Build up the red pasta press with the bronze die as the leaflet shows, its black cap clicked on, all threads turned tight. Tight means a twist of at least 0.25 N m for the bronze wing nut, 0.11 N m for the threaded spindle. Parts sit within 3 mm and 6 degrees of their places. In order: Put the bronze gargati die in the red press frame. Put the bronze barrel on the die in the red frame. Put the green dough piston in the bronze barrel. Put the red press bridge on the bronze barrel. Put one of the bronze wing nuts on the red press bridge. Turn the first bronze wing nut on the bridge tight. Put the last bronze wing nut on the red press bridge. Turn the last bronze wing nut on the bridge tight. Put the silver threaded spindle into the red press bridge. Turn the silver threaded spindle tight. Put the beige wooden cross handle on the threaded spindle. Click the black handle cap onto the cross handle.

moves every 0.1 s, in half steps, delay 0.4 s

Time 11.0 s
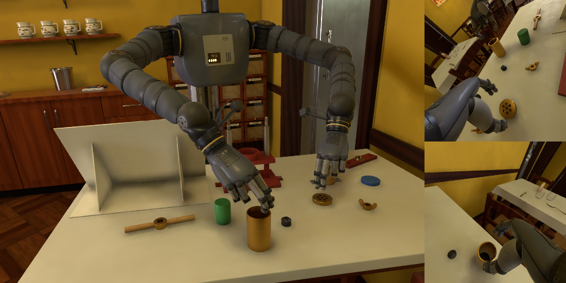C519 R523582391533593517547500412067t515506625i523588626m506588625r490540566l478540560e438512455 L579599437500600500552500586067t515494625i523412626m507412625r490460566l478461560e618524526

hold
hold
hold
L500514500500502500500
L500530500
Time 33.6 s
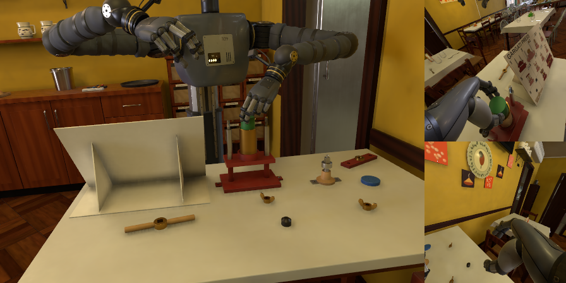C519 R491507426558581501549466419059t515510624i524584625m506584625r490540566l478539560e385492489 L530558473467593517549501587037t514480624i524428625m505428625r490457556l478459551e625510530

hold
hold
L501498501499500499500t503472492i498515497m500514496
L500500500t501486497i499507498m500507498
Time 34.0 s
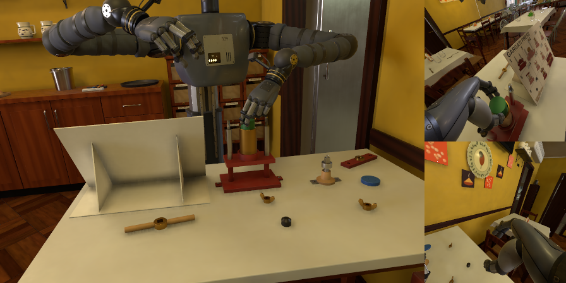C519 R491507426558581501549466419059t515510624i524584625m506584625r490540566l478539560e385491489 L529561473467593517549501587037t514480624i524428625m505428625r490457556l478459551e625512530

L500500500t500501500i500499500m499500500
Lt500502500i500498500m500499500
Lt500502500i500497500m500497500
Lt500503500i500496500m500496500
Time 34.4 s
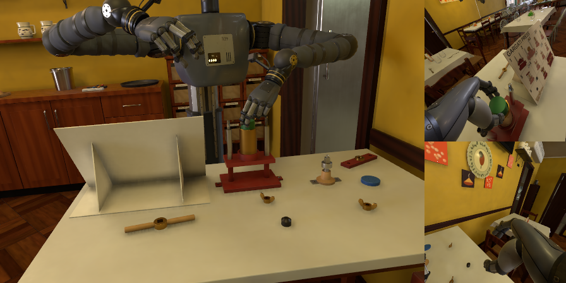C519 R491507426558581501549466419059t515510624i524584625m506584625r490540566l478539560e385491489 L530561473468593517549501587037t514480624i524428625m506428625r490457556l478459551e625512530

Lt500504500m500496500r500501502l500501501
Lt501503500m501497500r500501504l500501503
L500496500t501501500i500499500r501503505l501502506
L501478501t501500500i500499500r500501506l500500504
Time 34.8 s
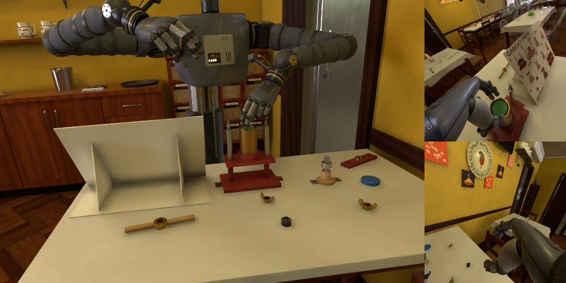C519 R491507426558581501549466419059t515510624i524584625m506584625r490540566l478539560e385491489 L530561473468593517549501587043t514483624i524424625m505425625r490457556l478459551e625512530

L504458504496498502500l500500502
L522448509487492502500r500500504l500500502
L545452516479486500500i500499500m500499500r500500502
L569470525474484498500r500500502
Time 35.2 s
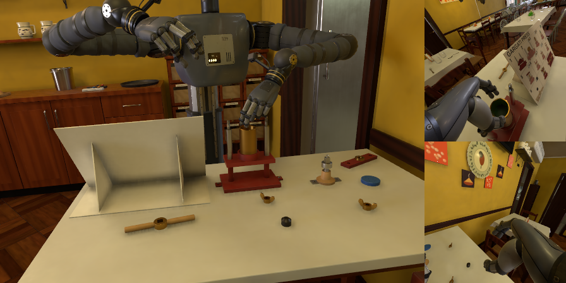C519 R491507426558581501549466419059t515510624i524584625m506584625r490540566l478539560e385491489 L530560473468593517549501587048t514485624i524423625m506422625r490460560l478460555e625512530

L586490530472482498500i500499500l501500502
L589504530469480496500r500500501
L586512530470478494500
L585516529471476493500
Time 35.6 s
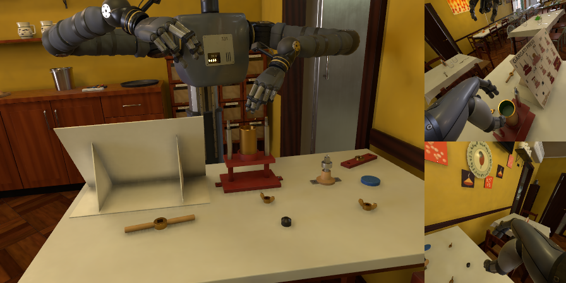C519 R490507426558581501549466419059t515510624i524584625m506584625r490540566l478539560e385491489 L536550475467594503542512590049t514485624i524422625m506421625r490460565l478460557e630508537

L585520529474476490500l500501501
L585524529475474488500
L588528529480472487500
L589534527485470486500
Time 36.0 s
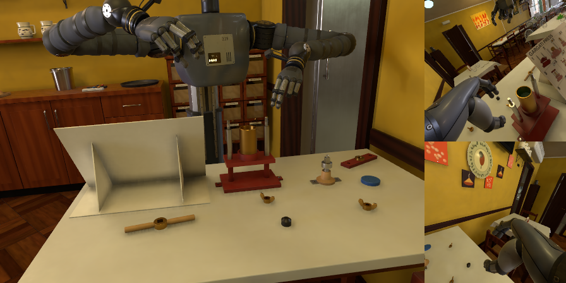C519 R491507426558581501549466419059t515510624i524584625m506584625r490540566l478539560e385491489 L559551481472592473526534590050t514485624i524421625m506421625r490460566l479460559e639511569

L590538526491468486500
L590544526498468487500
L590548523504468490500
L587552520511468494500
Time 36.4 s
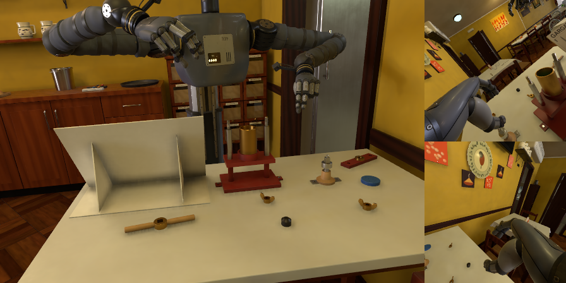C519 R491507426558581501549466419059t515510624i524584625m506584625r490540566l478539560e385491489 L578557487488589455511546588050t514485624i524421625m506421625r490460566l479461560e639510590

L584556520518468498500
L583558519523470502500
L581558518524472506500
L579556518526474507500
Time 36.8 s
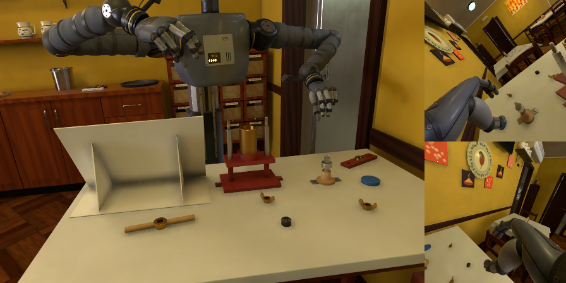C519 R490507426558581501549466419059t515510624i524584625m506584625r490540566l478539560e385491489 L596566491504589455495545589050t514485624i524421625m506421625r490460566l479461560e638507596

L579556518527476509500e502500486
L580558516527476512500
R500500500 L579558515526478513500
L566558514522482512500
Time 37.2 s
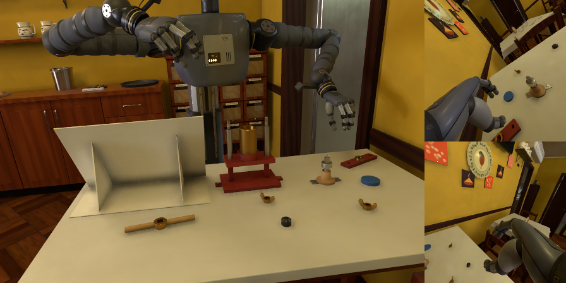C519 R491507426558581501549466419059t515510624i524584625m506584625r490540566l478539560e385491489 L617581496509597476471526592050t514485624i524421625m506421625r490460566l479461560e638506597

L551552512516488509500
L529542507509494505500
L510530501
L501516501
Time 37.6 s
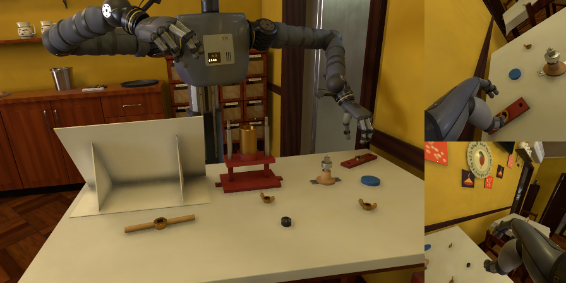C519 R491507426558581501549466419059t515510624i524584625m506584625r490540566l478539560e385491489 L632592500504600494457507590050t514485624i524421625m506421625r490460566l479461560e638507595

hold
L500500500
hold
hold
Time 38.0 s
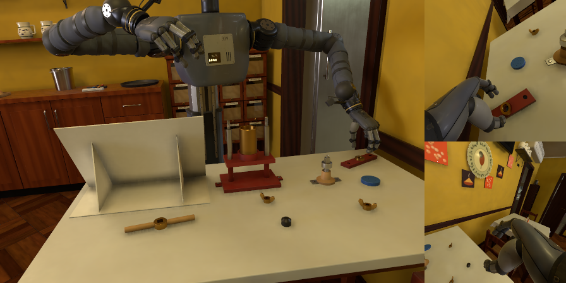C519 R491507426558581501549466419059t515510624i524584625m506584625r490540566l478539560e385491489 L637601502500600500453500588050t514485624i524421625m506421625r490460566l479461560e638510591

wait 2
L499514501
L497530500501500501500
L497540500
L497542500t501496500i500504500m500504500
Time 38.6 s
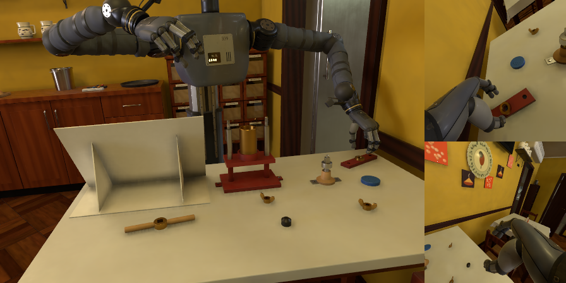C519 R491507426558581501549466419059t515510624i524584625m506584625r490540566l478539560e385491489 L637601502500600499453501588050t514485624i524421625m506421625r490460566l479461560e638511591

L499534501t501495500i500505500m500505500
L499522501i500505500m500505500
L500510500t500496500i500505500m500505500
L500504500500498500500t500496500i500505500m500505500
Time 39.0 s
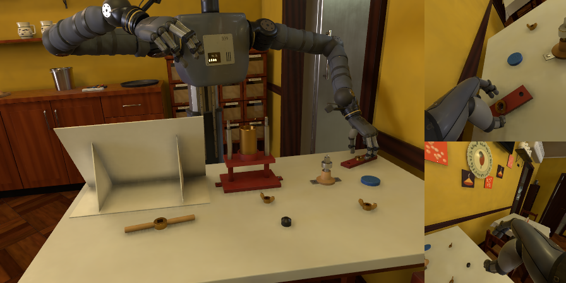C519 R491507426558581501549466419059t515510624i524584625m506584625r490540566l478539560e385491489 L637609502500600500453500588048t515485624i524422625m506422625r490460566l479461560e638515589

Li500505500m500505500
Lt500499500i499500500m500500499
Lt501490498i499504499m500505498r500500499l500499499
Lt502479495i499510498m500510497r500500497l501500497
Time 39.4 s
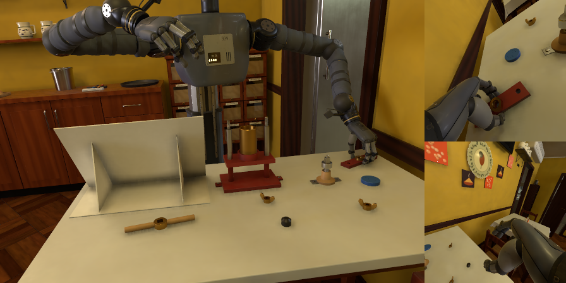C519 R491507426558581501549466419059t515510624i524584625m506584625r490540566l478539560e385491489 L637612502500600500452500588037t515479624i524428625m506428626r490460566l479461560e637517588

Lt503471491i499515496m499515495
Lr500500497l501499497
L499496499t502472491i498516496m499516495r500500497l501499497
L497478497
L493456490500502500500r500500497l500500498
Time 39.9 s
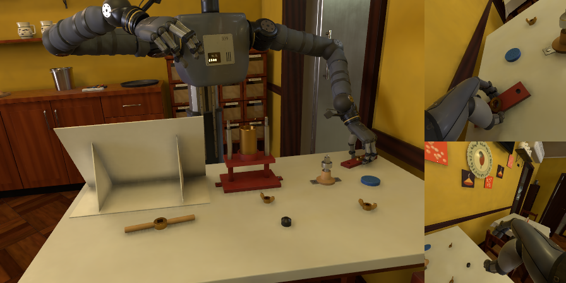C519 R491507426558581501549466419059t515510624i524584625m506584625r490540566l478539560e385491489 L637612502500600500452500588033t515477624i524429625m506429625r490460564l479461558e637517588

L478432474500504500500t503471490r500500497l500500498
L460418461500504500500
L448416450500506500500i499514496r500499498l500499498e506486478
L447420446500508500500e506492467
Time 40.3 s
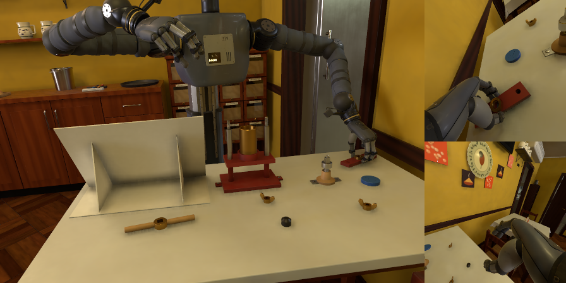C519 R491507426558582501549466419059t515510624i524584625m506584625r490540566l478539560e385491489 L636608501499600500453500588032t515477624i524430625m506430625r490460560l479460555e638515589

L445424444500508500500
L444424446500508500500t502471491i498515496r499499499l500499499
L444422446500508500500
L447422446500508500500
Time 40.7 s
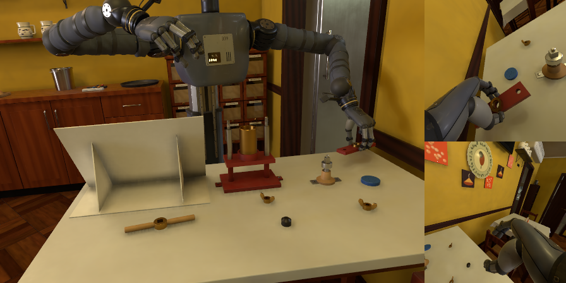C519 R491507426558581501549466419059t515510624i524584625m506584625r490540566l478539560e385491489 L627593492500600500456500590032t516477624i524430625m506430626r490459558l479460552e639512586

L447424446500510500500r500499499
L444424446500510500500
L441424446500510500500e494492429
L440426447500510500500e491486427
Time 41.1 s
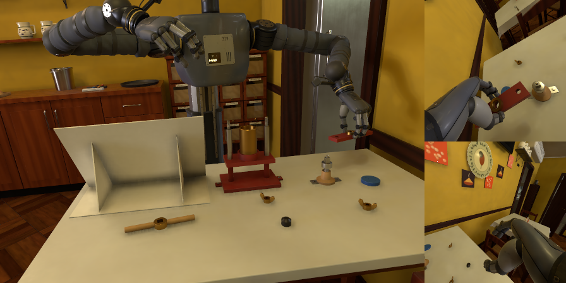C519 R491507426558581501549466419059t515510624i524584625m506584625r490540566l478539560e385491489 L614575479500600501462499593032t515477624i524430625m506430626r490458557l478458551e639513574

L433430455499508501500e487488428
L422436464499508501500e481490426
L411446476500510500500e478494429
L405456486500510500500e474496430
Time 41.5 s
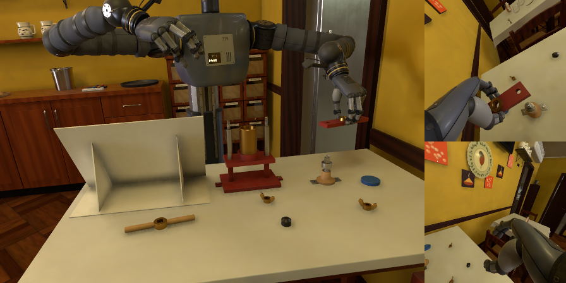C519 R491507426558582501549466419059t515510624i524584625m506584625r490540566l478539560e385491489 L603561469500600501469499595032t515477624i524430625m506430626r490458556l478458551e638513563

L399470497500508500500e473498435
L397482509500508500500e469500436
L396492519500508500500e466502439
L396498524500508500500e459508438
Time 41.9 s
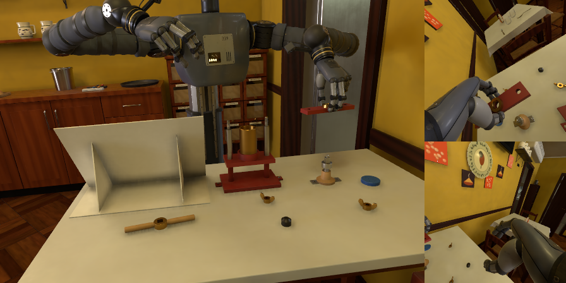C519 R491507426558581501549466419059t515510624i524584625m506584625r490540566l478539560e385491489 L582548461500600500476499597032t515477624i524430625m506430626r490458556l478458551e633510543

L396502527500508500500e456508438
L397504530500510500500e451508438
L399502527500508500500e443508437
L402504527501506501500e436512439
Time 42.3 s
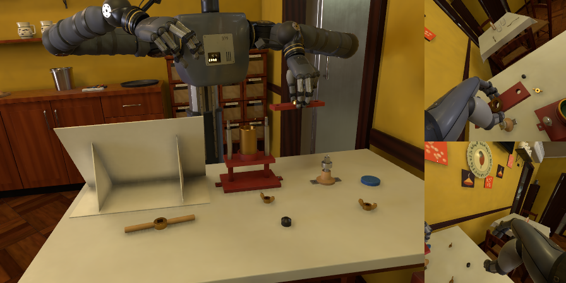C519 R491507426558581501549466419059t515510624i524584625m506584625r490540566l478539560e385491489 L560546465500600500482500598032t515477624i524430625m506430626r490458556l478458551e625511529

L419510523500506500500e441514452
L437518518500504500500e455516467
L465522511e474514484
L487522505t501471490r500499499e490512496
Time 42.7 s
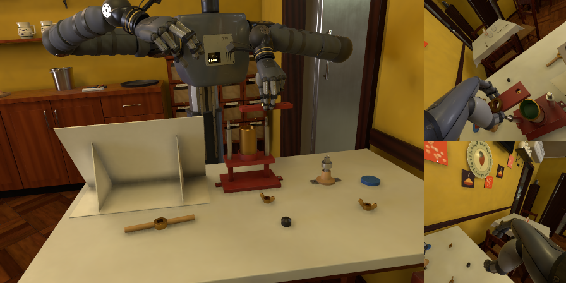C519 R491507426558581501549466419059t515510624i524584625m506584625r490540566l478539560e385491489 L537548471500600500488500599032t515477624i524430625m506430626r490458556l478458551e612514516

L499514501e499508501
Le501502501
hold
hold
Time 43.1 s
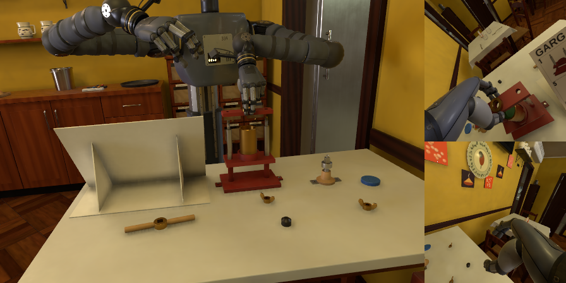C519 R490507426558581501549466419059t515510624i524584625m506584625r490540566l478539560e385491489 L528553473500600500489500599032t515477624i524430625m506430626r490457556l478458551e605517511

hold
hold
hold
L501496501
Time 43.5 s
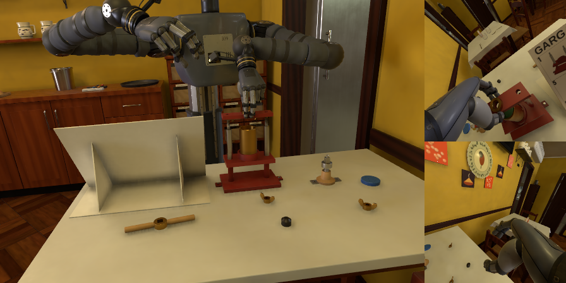C519 R490507426558581501549466419059t515510624i524584625m506584625r490540566l478539560e385491489 L528554473500600501489499599032t514477624i524430625m506430626r490457556l478458551e605517511

L504498501497500500500
L504502501496500499500
L501506501
L500506500
L500508500
L500508500
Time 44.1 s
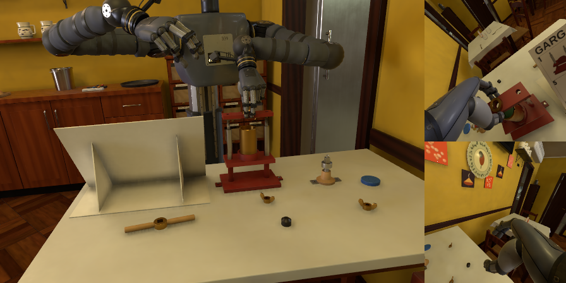C519 R490507426558581501549466419059t515510624i524584625m506584625r490540566l478539560e385491489 L529554473500600499489501599032t514477624i524430625m506430626r490457556l478458551e606518512

L500510500
L501508501
L500508503
L499508501
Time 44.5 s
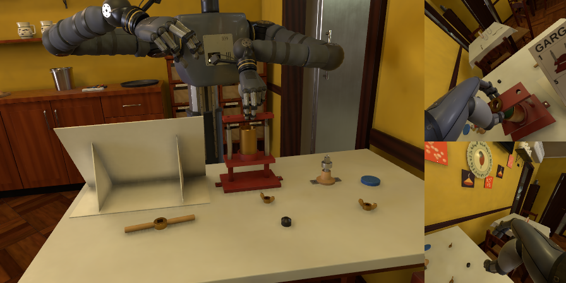C519 R491507426558581501549466419059t515510624i524584625m506584625r490540566l478539560e385491489 L529556473500600499489501599032t515477624i524430625m506430626r490457556l478458551e606519512

L500508500
L501506501
L501508501
L500508500
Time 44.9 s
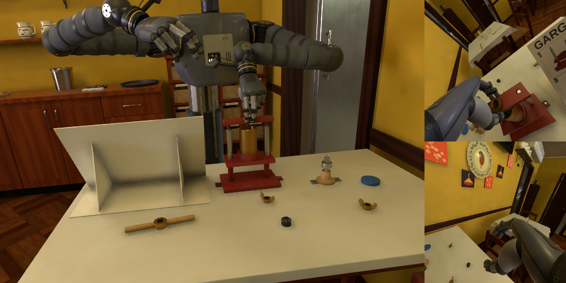C519 R490507426558581501549466419059t515510624i524584625m506584625r490540566l478539560e385491489 L529558473500600499489501599032t515477624i524430625m506430626r490457556l478458551e606520513

L500508500
L501508501
L501506501
hold
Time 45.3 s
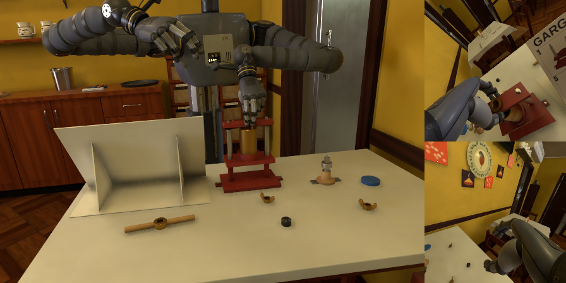C519 R490507426558581501549466419059t515510624i524584625m506584625r490540566l478539560e385491489 L529561473500600499489501599032t515477624i524430625m506430626r490457556l478458551e606522514

hold
hold
L500496500
hold
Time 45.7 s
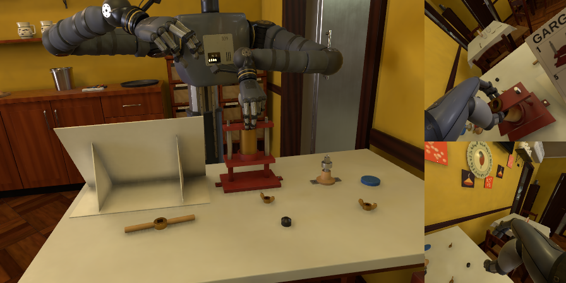C519 R490507426558581501549466419059t515510624i524584625m506584625r490540566l478539560e385491489 L529563473500600498489502599032t515477624i524430625m506430626r490457556l478458551e606523514

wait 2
L501502501t502481495i499510497m500510496
L501504501t500495499i500502499m500503499
L500504503500502500500t500501500i500499500m500499500
Lt500502500i500498500m500498500
Lt500503500i500497500m500497500
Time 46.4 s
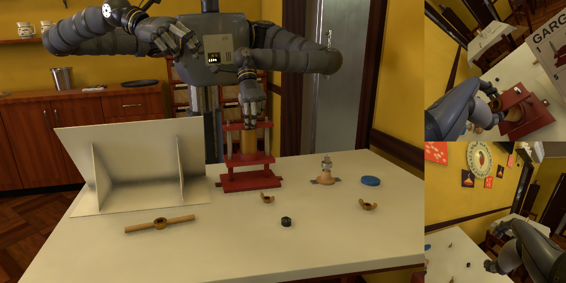C519 R491507426558581501549466419059t515510624i524584625m506584625r490540566l478539560e385491489 L529563473500600499489501599032t515477624i524430625m506430626r490457556l478458551e606523514

L500502500t500505500i500495500m500495500r500501501l500500501
Lt500505500i500495500m500494500r500502504
L500496500t500503500i500497500m500494500l501502505
L500478500499500501500r500501507l500501503
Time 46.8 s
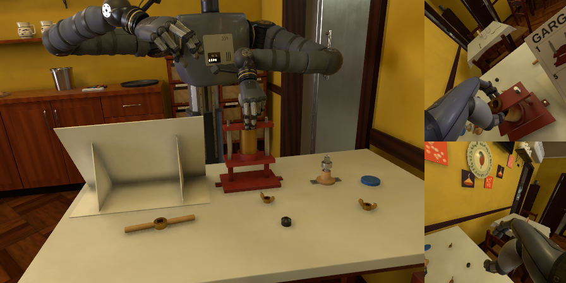C519 R491507426558581501549466419059t515510624i524584625m506584625r490540566l478539560e385491489 L529563473500600498490502600036t515479624i524428625m506428626r490457556l478458551e606523514

L501456499497504503500m501500500r500501505l501502505
L505442491492514503500t500499500m500502500r500500504l500501504
L509440478487526505500t500495500i500504500m500504500r500500503l501501504
L514460461485532505500i500505500m500505500
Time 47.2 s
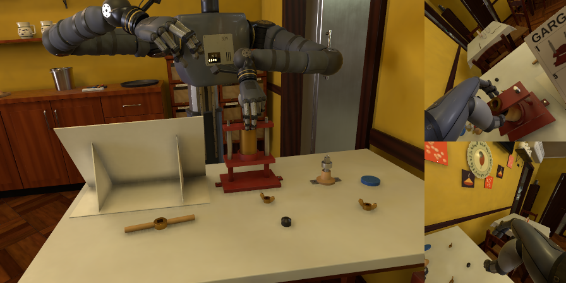C519 R491507426558581501549466419059t515510624i524584625m506584625r490540566l478539560e385491489 L529563473500600499490501600046t515484624i524423625m506422625r490459559l478459553e606523514

L519486447485534505500t500496500i500505500m500505500e544482535
L522510444485534502500i500501500m500501500
L519526447486536501500t501488498i499505499m500505498r500500498l500500499
L516540453489536500500t501498500i500502500m500502500r500501500l499500500
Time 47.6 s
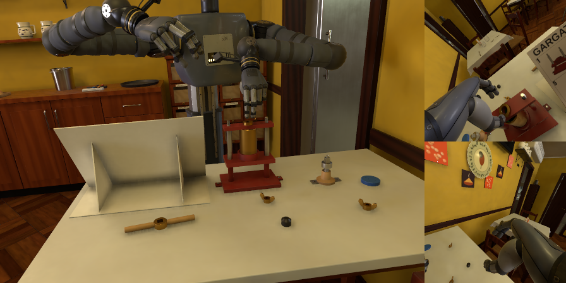C519 R490507426558581501549466419059t515510624i524584625m506584625r490540566l478539560e385491489 L530552471497600493501507600045t515483624i524424625m506423625r490459565l479461559e610518515

L514548458492536500500t501490498i499506499m500507499r500500498l500500498
L513552463496538499500t500505501i500498501m500499501r500500501l500500501
L511556467498538496500r500500501
L510556468501536496500
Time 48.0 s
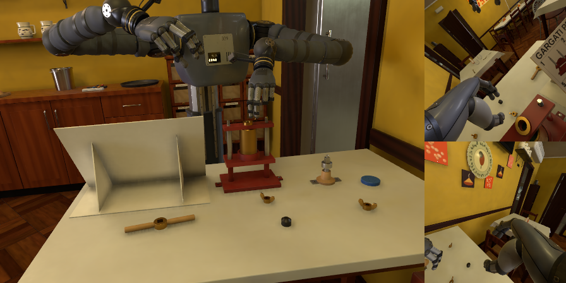C519 R491507426558581501549466419059t515510624i524584625m506584625r490540566l478539560e385491489 L534553457492598483530518594030t515474623i523430625m507429624r490459565l479461559e619517524

L509556470506536497500
L507556471508536497500
L509556473510534495500
L507558474513534495500
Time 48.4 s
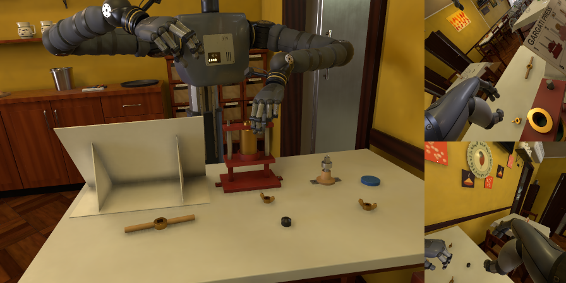C519 R491507426558581501549466419059t515510624i524584625m506584625r490540566l478539560e385491489 L536565449490598484556519581032t515476624i523429626m507429625r490460566l478461560e619516524

L506560478515534495500
L503562481517534496500
L502566486517532496500
L500564492515528498500
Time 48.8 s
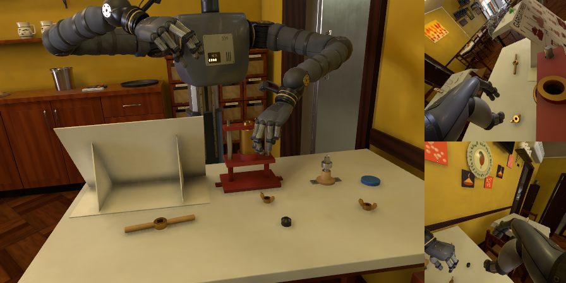C519 R491507426558581501549466419059t515510624i524584625m506584625r490540566l478539560e385491489 L538576444490599492573513567034t515478624i523429626m507429625r490460566l478461560e615514519

L500556494513522498500
L501544499507514498500
L501532501
L501518501500500500500
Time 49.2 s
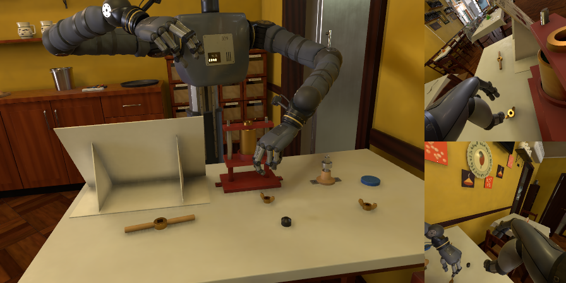C519 R491507426558582501549466419059t515510624i524584625m506584625r490540566l478539560e385491489 L539591440493599509589503545034t515478624i523429626m507429625r490460566l478461560e600526511

hold
hold
hold
hold
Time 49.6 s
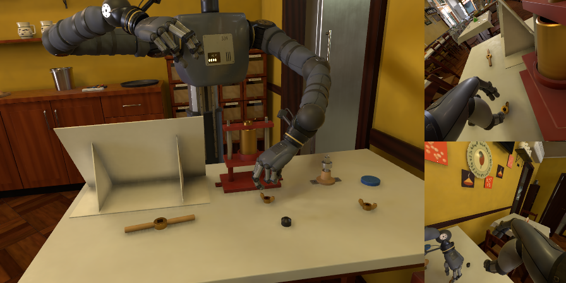C519 R490507426558581501549466419059t515510624i524584625m506584625r490540566l478539560e385491489 L539600440494599514593500537034t515478624i523429626m507429625r490460566l478461560e593530509

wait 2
L500516500e493502496
L500532500
L499542499
L499544501t500496500i500505500m500504500
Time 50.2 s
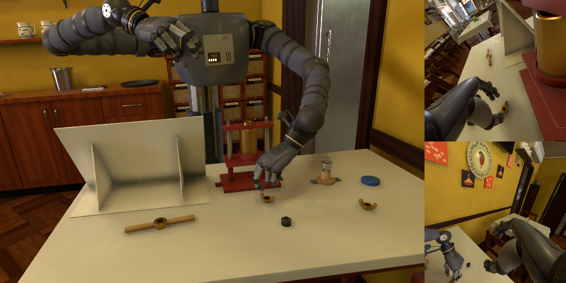C519 R491507426558581501549466419059t515510624i524584625m506584625r490540566l478539560e385491489 L539600440494599514593500538034t515478624i523429626m507429625r490460566l478461560e593530509

L499534501t500495500i500506500m500505500
L499522501i500506499
L499510501t500496500i500506499m500505500
L501504501t500496500i500505500m500505500
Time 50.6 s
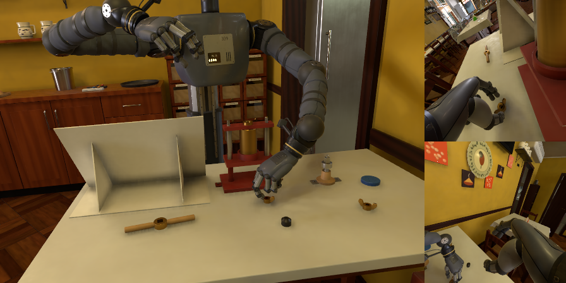C519 R490507426558581501549466419059t515510624i524584625m506584625r490540566l478539560e385491489 L539609440494599514593500538033t515477624i523429626m507430625r490460566l478461560e588534509

Lm500505500
Lt500496500i500504500m500505500
Lt499501500i501500500m500505500
Lt500495499i500503499m500502499
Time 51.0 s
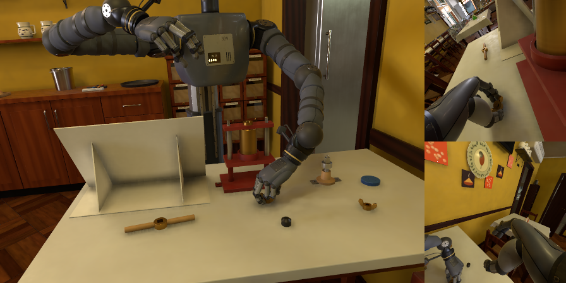C519 R491507426558581501549466419059t515510624i524584625m506584625r490540566l478539560e385491489 L539612440494599514593500538021t515472624i523437625m507435625r490460566l478461560e587535509

Lt501483494i499508497m499506496r500500498l501500498
Lt503472489i498513495m499510494r500500497
L500498500t503472489i497514495m499512495l501500497
L500480500500498500500i497514495m499512495r500500497l501500497
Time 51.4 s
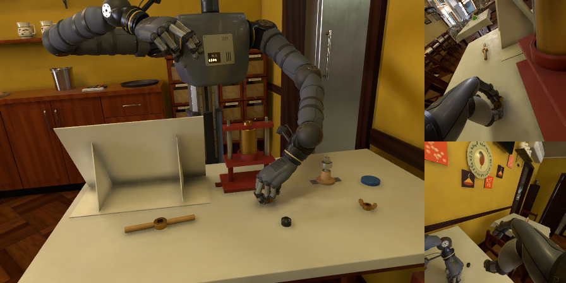C519 R490507426558581501549466419059t515510624i524584625m506584625r490540566l478539560e385491489 L539611440494599514593500538017t515471625i524439626m507440626r490460566l478461560e587535509

L500456500500496500500m499513494r500500497
L501432499500488500500t504475490i498515494r500500497l500500498e550462505
L501416499500478500500r500500497l500500498e560448506
L500406500500472500500e563440509
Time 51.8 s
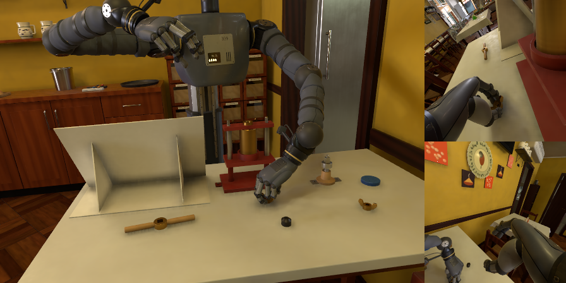C519 R490507426558581501549466419059t515510624i524584625m506584625r490540566l478539560e385491489 L539610440494599514592500538012t514467623i524440625m506440625r490460563l479461557e588534509

L500402503500468500500r500499497l500499498e560434512
L501400501501464501500e550430508
L500402500501464501500e540424507
L496408504501464501500t505475490i496515494r499499499l500499499
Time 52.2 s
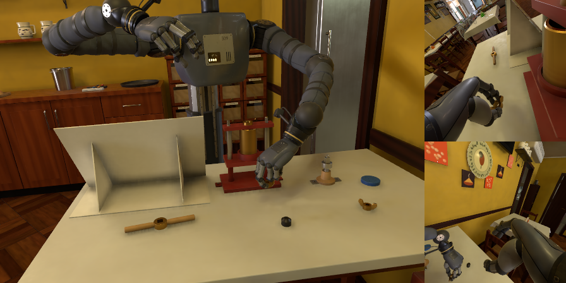C519 R491507426558581501549466419059t515510624i524584625m506584625r490540566l478539560e385491489 L539593440492599513586500551011t514467623i525440625m505441624r491460559l479461554e600524511

L495412509501464501500
L488414516501464501500
L480418525500464500500r500499499l500499499
L471428538500464500500
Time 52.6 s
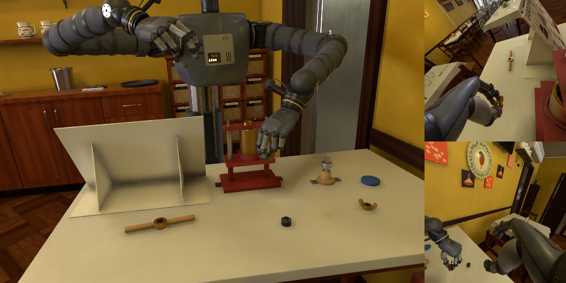C519 R491507426558581501549466419059t515510624i524584625m506584625r490540566l478539560e385491489 L539572440489599510569500572011t514467623i525440625m505441624r490459557l479460552e610508513

L461442551503462500500
L448460563503462500500
L441476571501464501500
L440488575501466501500
